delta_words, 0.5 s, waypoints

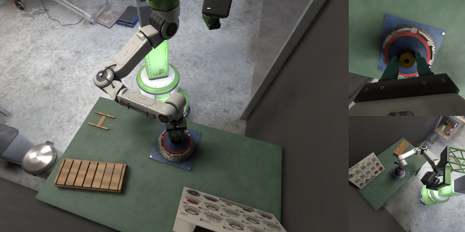R 15 859 389, 3 97 -24, -99 0 -13, 45. Base. Camera 970, 1 86 51, 100 -1 0

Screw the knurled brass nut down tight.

R down 1 away 1 tipaway 14 tipleft 2 B500500500
